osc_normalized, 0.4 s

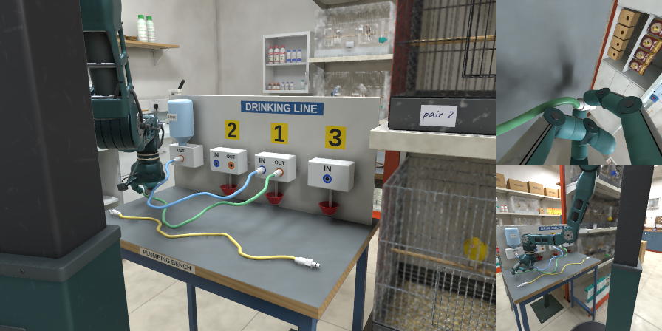R 510 170 900, 53 42 -74, 57 46 68, 23, tips 0 30 107, 13 8 151, -12 7 151. Base. Camera -443 -371 1236, 95 21 -24, 21 -98 -2

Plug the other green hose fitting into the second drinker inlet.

[-0.102, -0.114, 0.459, -0.018, 0.002, -0.426, 0.89, 0.000, 0.000, 0.000, 0.000, 0.000, 0.000, 0.000, 0.000, 0.000, 0.000, 0.000, 0.000]
